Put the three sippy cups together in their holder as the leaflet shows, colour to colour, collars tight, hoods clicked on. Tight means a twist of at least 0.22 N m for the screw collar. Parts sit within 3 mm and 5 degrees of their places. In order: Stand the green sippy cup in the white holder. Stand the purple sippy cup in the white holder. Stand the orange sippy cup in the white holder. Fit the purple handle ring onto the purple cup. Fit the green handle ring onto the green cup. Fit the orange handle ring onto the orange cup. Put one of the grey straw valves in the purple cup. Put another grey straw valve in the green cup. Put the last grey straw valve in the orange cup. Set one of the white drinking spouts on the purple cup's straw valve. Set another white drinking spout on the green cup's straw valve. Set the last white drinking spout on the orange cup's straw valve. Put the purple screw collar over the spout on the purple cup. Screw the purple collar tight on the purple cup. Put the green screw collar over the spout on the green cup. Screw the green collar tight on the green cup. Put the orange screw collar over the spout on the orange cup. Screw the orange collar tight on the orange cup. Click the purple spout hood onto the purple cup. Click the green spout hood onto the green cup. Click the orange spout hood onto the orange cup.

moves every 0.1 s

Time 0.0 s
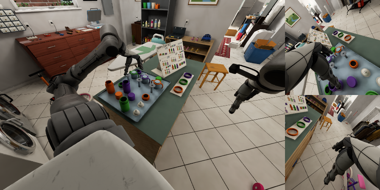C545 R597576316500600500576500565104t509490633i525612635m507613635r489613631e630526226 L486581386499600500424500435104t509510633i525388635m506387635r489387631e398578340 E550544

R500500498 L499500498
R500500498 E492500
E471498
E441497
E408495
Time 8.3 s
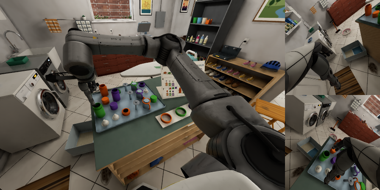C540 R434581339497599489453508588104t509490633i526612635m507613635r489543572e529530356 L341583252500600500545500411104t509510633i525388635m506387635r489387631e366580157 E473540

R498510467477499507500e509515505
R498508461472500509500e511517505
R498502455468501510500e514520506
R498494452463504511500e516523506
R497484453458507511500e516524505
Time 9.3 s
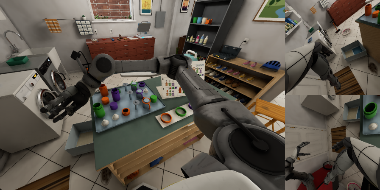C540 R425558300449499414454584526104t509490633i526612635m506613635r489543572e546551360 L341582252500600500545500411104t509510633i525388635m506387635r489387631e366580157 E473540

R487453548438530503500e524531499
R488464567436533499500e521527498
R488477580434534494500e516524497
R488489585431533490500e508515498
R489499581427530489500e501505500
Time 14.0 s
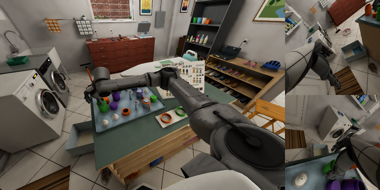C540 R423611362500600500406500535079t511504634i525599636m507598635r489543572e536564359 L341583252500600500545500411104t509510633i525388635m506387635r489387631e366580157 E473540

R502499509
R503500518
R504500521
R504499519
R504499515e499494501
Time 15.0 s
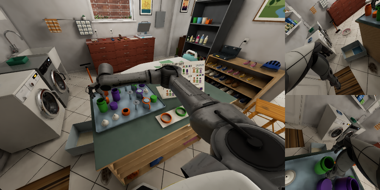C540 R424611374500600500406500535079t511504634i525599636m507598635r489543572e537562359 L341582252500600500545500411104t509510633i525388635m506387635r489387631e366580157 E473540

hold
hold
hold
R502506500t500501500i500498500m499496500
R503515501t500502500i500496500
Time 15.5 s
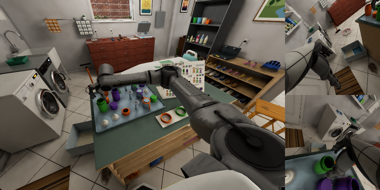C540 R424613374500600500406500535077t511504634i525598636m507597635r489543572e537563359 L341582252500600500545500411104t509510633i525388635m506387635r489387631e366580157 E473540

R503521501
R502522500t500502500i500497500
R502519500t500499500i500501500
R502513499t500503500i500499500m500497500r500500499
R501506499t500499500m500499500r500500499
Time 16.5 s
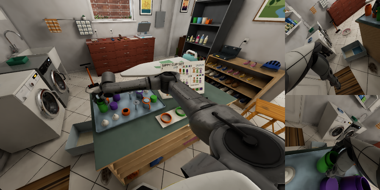C540 R425624375500600500406500535064t512508634i525590636m506587635r489543572e537570358 L341582252500600500545500411104t509510633i525388635m506387635r489387631e366580157 E473540

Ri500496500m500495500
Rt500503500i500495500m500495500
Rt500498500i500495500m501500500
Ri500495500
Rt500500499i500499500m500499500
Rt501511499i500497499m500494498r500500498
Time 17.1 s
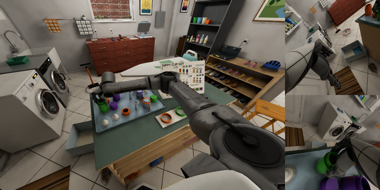C540 R425624375500600500406500535061t511507634i525584636m507585636r489543572e537570358 L341582252500600500545500411104t509510633i525388635m506387635r489387631e366580157 E473540

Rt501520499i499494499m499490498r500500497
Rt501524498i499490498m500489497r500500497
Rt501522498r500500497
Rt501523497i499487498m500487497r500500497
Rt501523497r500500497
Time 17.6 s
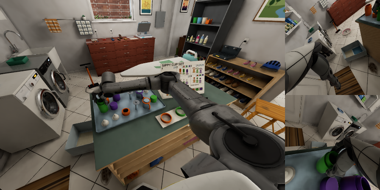C540 R425624375500600500406500535057t512511634i526583635m507583635r489544567e537570358 L341582252500600500545500411104t509510633i525388635m506387635r489387631e366580157 E473540

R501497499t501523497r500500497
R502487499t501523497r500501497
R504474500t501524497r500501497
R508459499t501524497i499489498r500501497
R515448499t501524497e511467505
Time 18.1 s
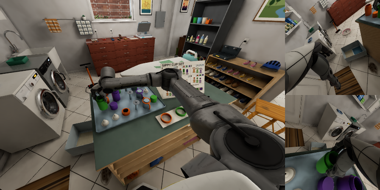C540 R426614374500600500406500535056t512510634i526583635m507583635r489545562e539564359 L341582252500600500545500411104t509510633i525388635m506387635r489387631e366580157 E473540

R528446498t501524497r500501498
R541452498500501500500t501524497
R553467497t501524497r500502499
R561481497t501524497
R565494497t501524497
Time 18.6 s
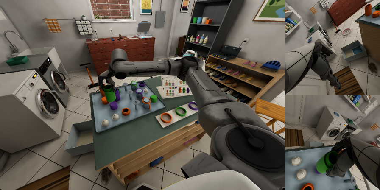C540 R448593373499600501407499536056t512510634i526583635m507583635r489547560e561551360 L341582252500600500545500411104t509510633i525388635m506387635r489387631e366580157 E473540

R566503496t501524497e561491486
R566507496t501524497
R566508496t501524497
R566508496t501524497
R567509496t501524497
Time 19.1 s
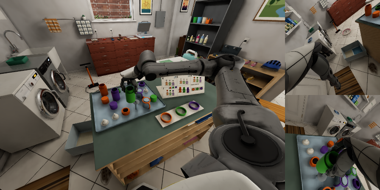C540 R483595372499600501407499536056t512510634i526583635m507583635r489547560e595546348 L341581252500600500545500411104t509510633i525388635m506387635r489387631e365579157 E473540

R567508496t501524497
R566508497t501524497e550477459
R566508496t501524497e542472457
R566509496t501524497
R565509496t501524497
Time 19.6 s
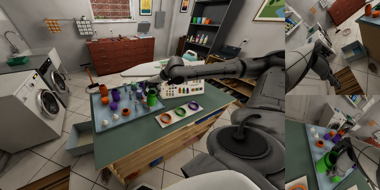C540 R517601370499600501407499536056t512510634i526583635m507583635r489547560e620535325 L341583253500600500545500411104t509510633i525388635m506387635r489387631e365580157 E473540

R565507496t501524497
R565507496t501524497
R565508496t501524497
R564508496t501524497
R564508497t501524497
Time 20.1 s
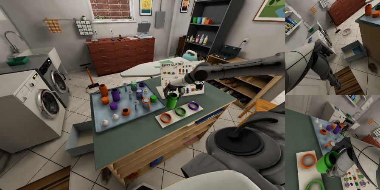C540 R552606368499600501407499536056t512510634i526583635m507583635r489547560e630519302 L341583253500600500545500411104t509510633i525388635m506387635r489387631e365580158 E473540

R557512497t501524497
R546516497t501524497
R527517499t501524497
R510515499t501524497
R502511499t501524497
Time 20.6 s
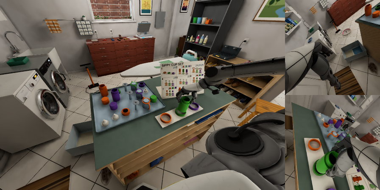C540 R571613367499600501407499536056t512510634i526583635m507583635r489547560e631517296 L341582253500600500545500411104t509510633i525388635m506387635r489387631e365580158 E473540

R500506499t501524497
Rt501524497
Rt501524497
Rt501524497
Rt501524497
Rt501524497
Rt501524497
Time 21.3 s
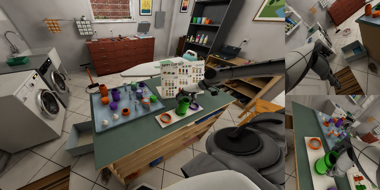C540 R571615367500600500407500536056t512510634i526583635m507583635r489547560e631517297 L341583253500600500545500411104t509510633i525388635m506387635r489387631e365580157 E473540

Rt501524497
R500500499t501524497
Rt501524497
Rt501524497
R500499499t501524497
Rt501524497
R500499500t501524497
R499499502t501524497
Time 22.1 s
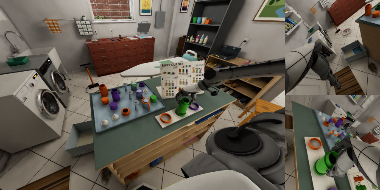C540 R571616368500600500407500536056t512510634i526583635m507583635r489547560e631517297 L341583253500600500545500411104t509510633i525388635m506387635r489387631e365580158 E473540

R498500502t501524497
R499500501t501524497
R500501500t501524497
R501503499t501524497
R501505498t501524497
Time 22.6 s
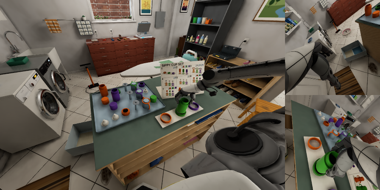C540 R571617368500600500407500536056t512510634i526583635m507583635r489547560e631518299 L341583253500600500545500411104t509510633i525388635m506387635r489387631e365580157 E473540

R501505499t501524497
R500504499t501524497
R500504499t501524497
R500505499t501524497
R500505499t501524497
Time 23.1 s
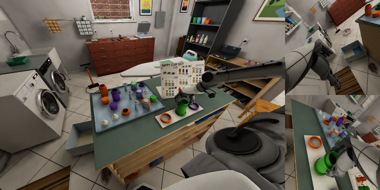C540 R570620368500600500407500536056t512510634i526583635m507583635r489547560e631519300 L341583253500600500545500411104t509510633i525388635m506387635r489387631e365580157 E473540

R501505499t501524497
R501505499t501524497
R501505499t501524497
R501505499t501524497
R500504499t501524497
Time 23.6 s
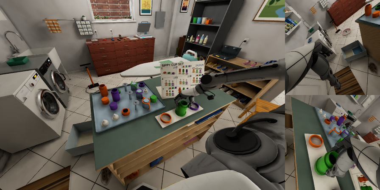C540 R571623368500600500407500536056t512510634i526583635m507583635r489547560e630520302 L341583253500600500545500411104t509510633i525388635m506387635r489387631e365580157 E473540

Rt501524497
Rt501524497
Rt501524497
Rt501524497
R501501499500499501500t501517499i499492499m500492498
Rt500505500i500498500m500498500
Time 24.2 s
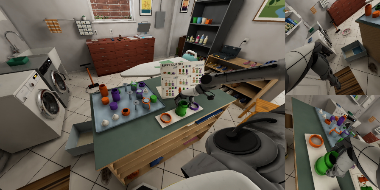C540 R571623368500600500406499535057t512510634i526583635m507583635r489547560e630521302 L341583253500600500545500411104t509510633i525388635m506387635r489387631e365580158 E473540

R500500499500499500500t500499500i500501500m500501500
hold
Ri500501500m500501500
Rt500499500i500501500m500501500
Rt500497500i500504500m500503500
Rt499494500i500509500m500509500r500498503
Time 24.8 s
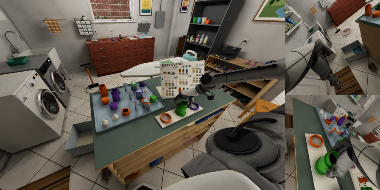C540 R570623368500600500406500534062t511507634i526585635m507585635r489547560e630521302 L341583253500600500545500411104t509510633i525388635m506387635r489387631e365580157 E473540

Ri500511500m500511500r500499505
Rt500498500r500499506
R501498500t500501500r500499506
R501488499t500503500r500499505
R500476499t500501500i500502500m500502500r500498504
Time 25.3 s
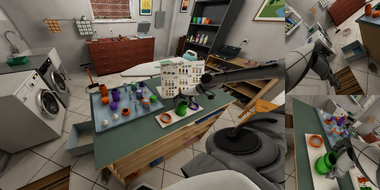C540 R571622368500600500406500534076t511504634i526596635m507596635r489545568e630520301 L341583253500600499545500411104t509510633i525388635m506387635r489387631e365580157 E473540

R498460499m500503500r500499503
R494449501t500499500
R477452506500502500500
R458464512499503500500
R445481516499504500500
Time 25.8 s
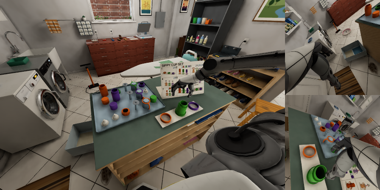C540 R561599372500600500407500537079t511504634i526598635m507599635r489544571e630516298 L341583253500600500545500411104t509510633i525388635m506387635r489387631e365580158 E473540

R440493517500505501500
R438499517501505501500
R438500516501505501500e482532548
R438501516501505501500
R437501517501505501500
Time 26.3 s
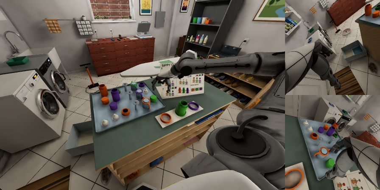C540 R528598381501600499411501545079t511504634i526598635m507599635r489544571e622532322 L341582253500600499545500411104t509510633i525388635m506387635r489387631e365580157 E473540

R437502517501505501500
R438501517502505501500
R438502517501505501500
R438502517501504500500
R438502517501504500500
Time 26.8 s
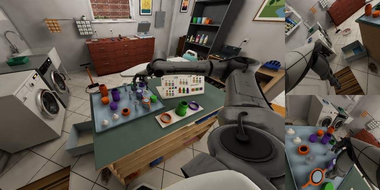C540 R497599389500600499415500553079t511504634i526598635m507599635r489544571e599548346 L341583252500600499545500411104t509510633i525388635m506387635r489387631e366580157 E473540

R438502516502505500500
R438502516502505501500e439514526
R438502517501505501500e437509521
R438503517501505500500
R440505516501504500500
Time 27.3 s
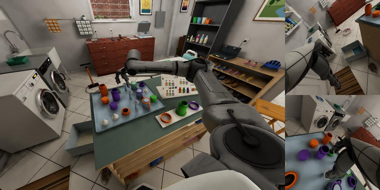C540 R460600400500600499421501561079t511504634i526598635m507599635r489544571e566554359 L341582252500600499545500411104t509510633i525388635m506387635r489387631e366580157 E473540

R448513514502504501500
R461523511502503501500
R479524506
R494519502
R501512500501500500500
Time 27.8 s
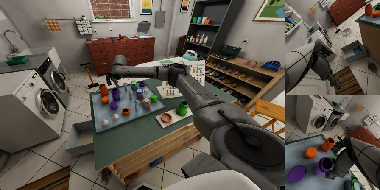C540 R443609405500600499423500564079t511504634i526598635m507599635r489544571e547561360 L342582252500600500545500411104t509510633i525388635m506387635r489387631e366580157 E473540

R502507499
hold
hold
hold
hold
hold
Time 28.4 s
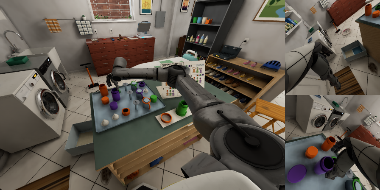C540 R442611405500600500423500564079t511504634i526598635m507599635r489544571e547562360 L341582252500600500545500411104t509510633i525388635m506387635r489387631e366580157 E473540

hold
R502499500
R503499500
hold
hold
hold
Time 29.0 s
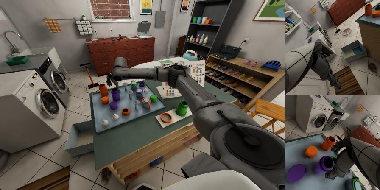C540 R443611405500600500423500564079t511504634i526598635m507599635r489544571e547562360 L341582252500600500545500411104t509510633i525388635m506387635r489387631e366580157 E473540

R502507499501501500500t501503500i499496500m500497500
R503515499i499498500m500499500
R503521499t500510500i499495500m500495500r500500498
R502522500t500502500i500499500m500498500r500499500
R502520500t500505500i500496500m500497500r500500499
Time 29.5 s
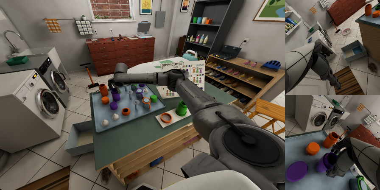C540 R443620405500600500424500565068t512510634i525594635m507595635r489543571e547567359 L341582252500600500545500411104t509510633i525388635m506387635r489387631e366580157 E473540

R501513500t500501500i501498500r500500501
R501507499t501504500i500495500m500495500
Rt501504500i500495500m500495500e497498500
R502500499t501504500i500495500m500495500
Rt500499500i500499500m500495500
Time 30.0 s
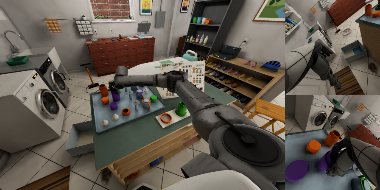C540 R444624405500600501424500565060t512513634i526589635m507589635r489543571e547569359 L341583252500600500545500411104t509510633i525388635m506387635r489387631e366580157 E473540

Rm500495500
Rt500501500i500499500m500499500
Rt501511499i500495500m500498499r500500499
Rt502520498i499491500m500494499r500500497
Rt502524497i499489499m500491498
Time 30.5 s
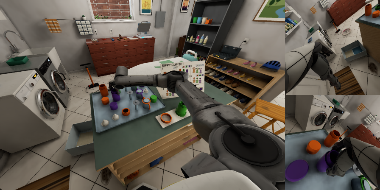C540 R443624405500600501424500565057t513515634i526588636m507588635r489543569e547569359 L341583252500600500545500411104t509510633i525388635m506387635r489387631e366580157 E473540

Rt501521497m500490498r500500497
R501497499t501522497i499487499m500488498r500500497
R502487499t501522497r500500497
R503474499t501522497r500500497
R508459499t501523496i499488498m499490498r500501497
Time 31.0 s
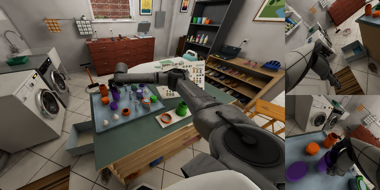C540 R444617405500600501424500565056t513515634i526587636m507587635r489544565e548567359 L341583252500600500545500411104t509510633i525388635m506387635r489387631e366580157 E473540

R515448498t502523496r500501497
R527445496t502523496r500501497
R540452494499500500500t501523496e535471499
R552466492t501523496r500501498e547476495
R560480491t501523496
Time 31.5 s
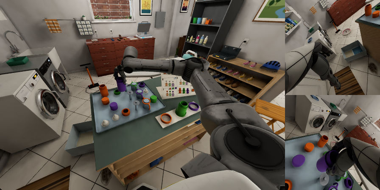C540 R463594402500600501424499565056t513515634i526587635m507587635r489545561e565552359 L341583252500600500545500411104t509510633i525388635m506387635r489387631e366580157 E473540

R565494490t501523496r500502499
R566501491t501523496
R565506490t501523496
R565507490t501523496
R565507490t501523496e551484469
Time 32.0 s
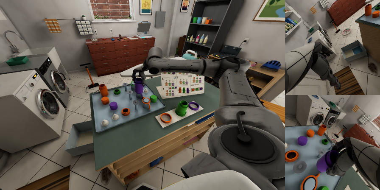C540 R497595397500600501424499565056t513515634i526587635m507587635r489547560e596548347 L341582252500600500545500411104t509510633i525388635m506387635r489387631e366580157 E473540

R566508490499500500500t501523496m500490498
R566508490t501523496
R566508490t501523496
R565507490t501523496
R565507490t501523496
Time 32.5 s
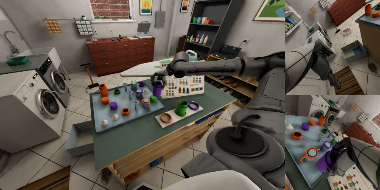C540 R531599392499600501424499565056t513515634i526587635m507587635r489547560e620537326 L341582252500600500545500411104t509510633i525388635m506387635r489387631e365580157 E473540

R565507490t501523496
R564507489t501523496i498488499
R564507489t501523496
R564507490t501523496
R563506490t501523497
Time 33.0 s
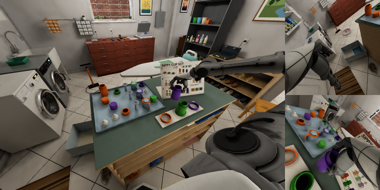C540 R566604387499600501424499565056t513515634i525587635m507587635r489547560e629521305 L341582253500600500545500411104t509510633i525388635m506387635r489387631e365580157 E473540

R563506490t501523497
R564507490t501523496
R562508490t501523496
R555511491t501523496
R545516493t501523496
